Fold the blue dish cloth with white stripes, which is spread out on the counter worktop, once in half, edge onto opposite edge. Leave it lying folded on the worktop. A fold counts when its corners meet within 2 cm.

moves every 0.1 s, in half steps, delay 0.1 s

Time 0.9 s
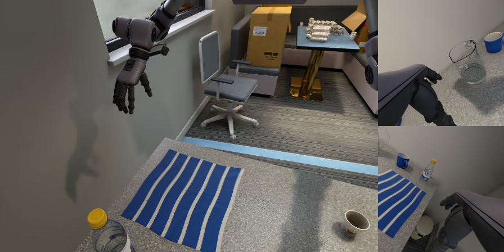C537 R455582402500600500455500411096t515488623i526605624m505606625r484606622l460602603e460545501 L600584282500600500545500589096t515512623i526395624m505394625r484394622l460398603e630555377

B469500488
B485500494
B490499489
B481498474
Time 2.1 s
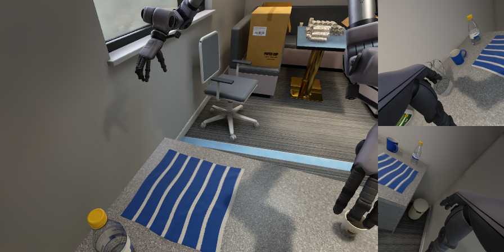C537 R459582457500600500436500423096t515488623i526605624m505606625r484606622l460602603e488545556 L574584308500600500563500577096t515512623i526395624m505394625r484394622l460398603e626555397

hold
hold
hold
Rt500502501i500498501m500497500r500497500l500498501 L483496517504500504500t500498501i500502501m500503500r500503500l500502501
Rt500506501i499494501m500494500r501494500l501496502 L461492533507498511500t500494501i499506501m500506500r501506500l501504502
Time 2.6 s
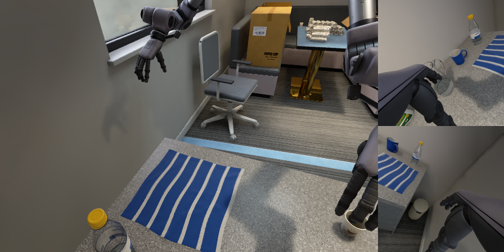C537 R459582456500600500437500423096t515488623i526605624m505606625r484606622l460602603e487545555 L575584308500600500563500577096t515512623i526395624m505394625r484394622l460398603e626555396

Rt500509501i499491501m500491500r501491500l501494503 L442490551511496515500t500491501i499509501m500509500r501509500l501506503
Rt500510501i499490500m500490500r501490500l501494503 L431488561512496519500t500490501i499510500m500510500r501510500l501506503
Rt500510500i499491500m500489500r501490500l501494503 L426488564514498519500t500490500i499509500m500511500r501510500l501506503
Rt500511500i499490500m500489500r501490500l502493503 L424488566516498519500t500490500i499510500m500511500r501510500l502507503
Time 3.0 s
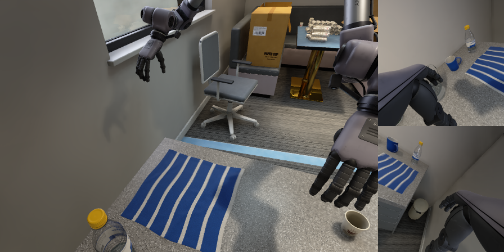C537 R459582456500600500437500423084t515497624i525595626m505597625r485596622l462596606e487545555 L564582318490599506562501579084t515503624i525405626m505403625r485403622l462404606e622558401

Rt500511500i499490500m500489500r501490500l502492502 L424490566516496519500t500489500i499510500m500511500r501511500l502508502
Rt500511500i499489500m500489500r501489500l502491501 L424492566514496521500t500489500i499511500m500511500r501511500l502509501
Rt500511500i499490500m500489500r501489500l502490500 L424494566514496521500t500489500i499510500m500511500r501511500l502510500
Rt500510500i500495500m500495500r501494500l502491500 L424496566514496519500t500490500i500505500m500505500r500505500l502509500
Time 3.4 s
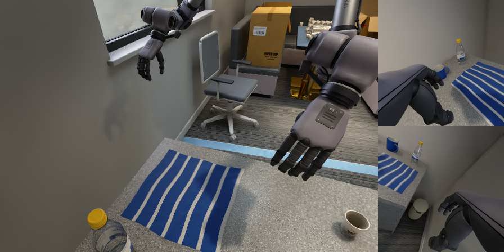C537 R459582456500600500437500423057t515511625i524582626m505583625r486583622l464585609e487545555 L548580332476596516560501580057t515490625i524418626m505417625r486417622l464415609e613561409

Rt500502500i500495500m500495500r500495500l501495500 L429496562511498515500t500498500i500505500m500505500r500505500l501505500
Rt500502500i500496500m500496500r500496500l501495500 L435496555507500509500t500498500i500504500m500504500r500504500l501505500
Rt500502500i500497500m500499500 L444498548504500504500t500498500i500502500m500501500
Rt501513498i500494499m500497499 L459500535t501487498i500506499m500503499
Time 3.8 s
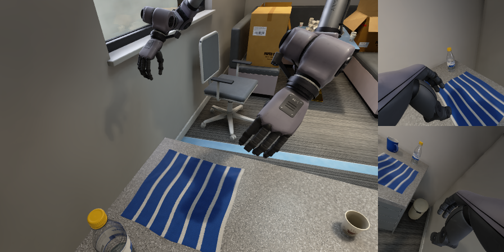C537 R459582456500600500437500423042t515518625i523575626m505575625r487575622l466576609e487545555 L533578345466591523558501581043t515483625i523425626m505425625r487425622l466424609e602564419

Rt500501500i500499500m500499500 L480500518t500498500i500501500m500501500
L494500505
Ri500502500
Rt500498500
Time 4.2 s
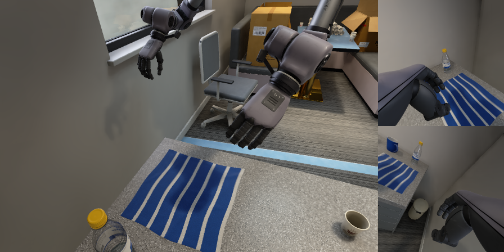C537 R459582456500600500437500423036t515522624i523572625m505573625r487573622l466574609e487545555 L527578350465591524558501582035t515477624i523428626m505427625r487426622l466426609e596563424

hold
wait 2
R504500494496502496500
R511498487491506489500
R518496477483510483500
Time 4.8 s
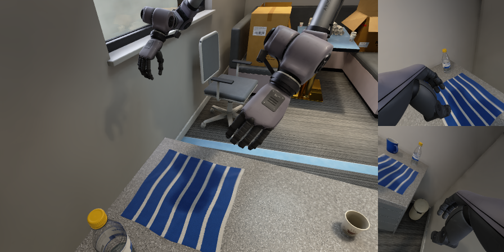C537 R459582455502600498436500423038t515520624i523573625m505573625r487573622l466574609e488545555 L527578350465591524558501582038t515479625i523427626m505427625r487426622l466426609e596563424

R525494468478512476500
R532488456471518465500
R536480449463522457500
R537472443458526448500
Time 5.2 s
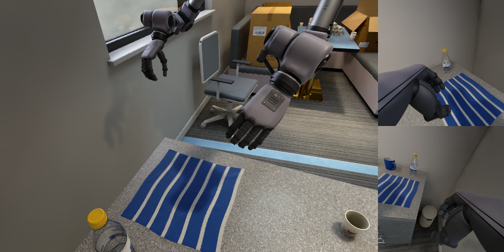C537 R466580447521596480428501431038t515520624i523573625m505573625r487573622l466574609e489547553 L527578350465591524558501582038t515479625i523427626m505427625r487426622l466426609e596563424

R537462439455532440500
R532448434450538430500
R521436436446540419500
R507426438443544409500
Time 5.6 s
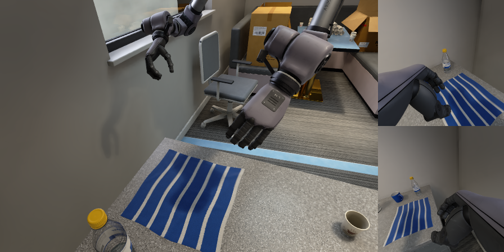C537 R474570433549567443417516447038t515520624i523573625m505573625r487573622l466574609e493552550 L527578350465591524558501582038t515479625i523427626m505427625r487426622l466426609e596563424

R490418445442548399500
R468416455441550389500
R444420471440550381500
R419432485438550372500
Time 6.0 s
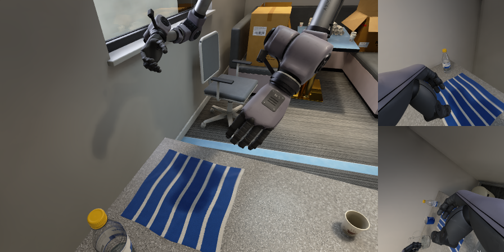C537 R470550421547497412428557459038t515520624i523573625m505573625r487573622l466574609e499557545 L527578350465591524558501582038t515479625i523427626m505427625r487426622l466426609e596563424

R400452502435550362500
R388478517435548358500
R383504528430546352500
R395526531426540353500
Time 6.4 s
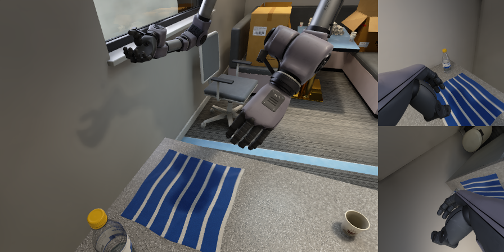C537 R446539423480439423485580441038t515520624i523573625m505573625r487573622l466574609e506563538 L527578350465591524558501582038t515479625i523427626m505427625r487426622l466426609e596563424

R411544527422534353500
R432552518416530357500
R448552504407528358500
R461548487400528355500
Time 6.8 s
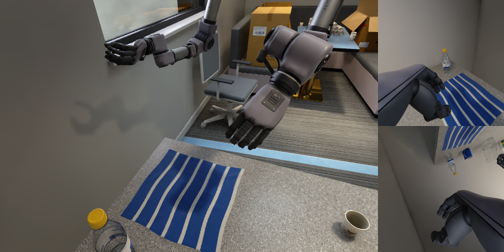C537 R426549430411468467527523406038t515520624i523573625m505573625r487573622l466574609e515568527 L527578350465591524558501582038t515479625i523427626m505427625r487426622l466426609e596563424

R468542475409530368500
R468548477437532388500
R471564484475530412500
R481580490506520430500
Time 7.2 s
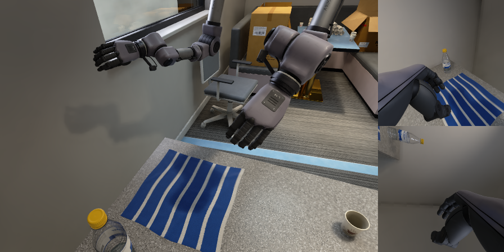C537 R418563427410540486494457410038t515520624i523573625m505573625r487573622l466574609e521569510 L527578350465591524558501582038t515479625i523427626m505427625r487426622l466426609e596563424

R495588492521510440500
R511590483525502440500
R531582468523496440500
R553570444516492433500
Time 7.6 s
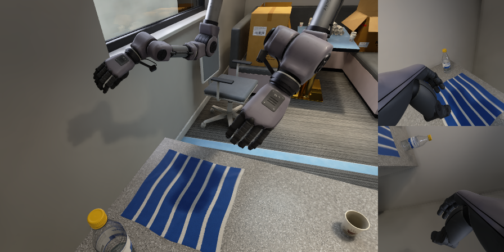C537 R420583424436577499473477406038t515520624i523573625m505573625r487573622l466574609e516567500 L527578350465591524558501582038t515479625i523427626m505427625r487426622l466426609e596563424

R577548416504492428500
R596522387494494425500
R605496376490496429500
R602474380489498437500
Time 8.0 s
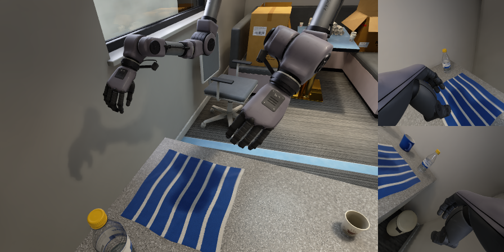C537 R438592405481598498471493405038t515520624i523573625m505573625r487573622l466574609e512560485 L527578350465591524558501582038t515479625i523427626m505427625r487426622l466426609e596563424

R595462391490500445500
R588458403492500451500
R577458420493500461500
R561464441494500469500
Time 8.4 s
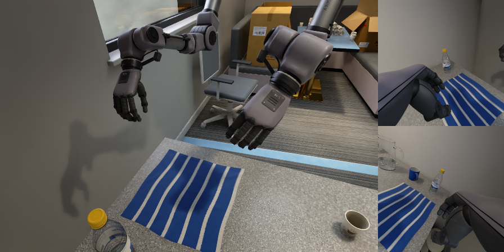C537 R459585383518598492470498405038t515520624i523573625m505573625r487573622l466574609e511551468 L527578349465591524558501582038t515479625i523427626m505427625r487426622l466426609e596563424

R550470454496500476500
R533478469499500484500
R517488485
R506496497
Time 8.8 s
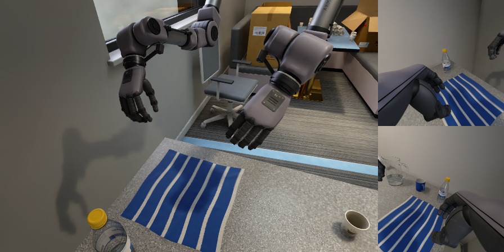C537 R468579375532594491470501405038t515520624i523573625m505573625r487573622l466574609e512546462 L527578350465591524558501582038t515479625i523427626m505427625r487426622l466426609e596563424

R500500500
hold
hold
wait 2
R500504500 L500504500
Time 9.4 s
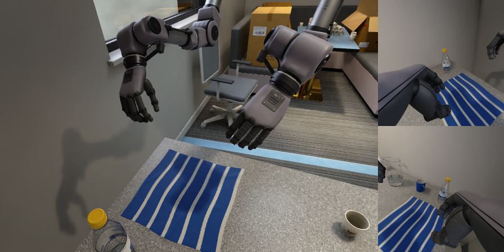C537 R469579375532594491470501405038t515520624i523573625m505573625r487573622l466574609e513545461 L527578350465591524558501582038t515479625i523427626m505427625r487426622l466426609e596563424

R500514500e498516502 L500514500e502514500
R500530500e498530502 L500528500e500530500
R500544502500500498500e498544502 L500542502e500542500
R500550500e498546502 L500550500e502544502
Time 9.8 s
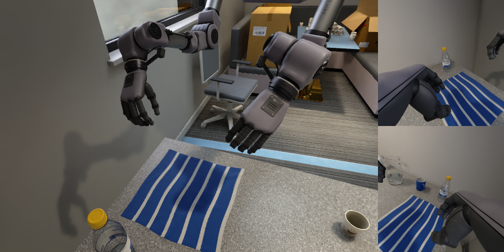C537 R469583375532594491470501405038t515520624i523573625m505573625r487573622l466574609e513548461 L527583350465591524558501582038t515479625i523427626m505427625r487426622l466426609e596566424

R500552500e500546502 L500554500e504546502
R502548500e502546500 L500550500e504546500
R500548500e502546500 L500548500e502546500
R500544500e500544500 L500544500e502544500
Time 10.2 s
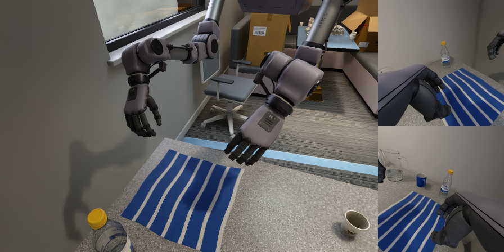C537 R469593375533594491470501405038t515520624i523573625m505573625r487573622l466574609e512558462 L527593350465591524558501581038t515479625i523427626m505427625r487426622l466426609e597576424

R500542500e500544500 L500542500e502544500
R500542500e500544500 L500542500e500544500
R500544498e500546500 L500544500e500546500
R500544500e500546500 L500544500e500546500
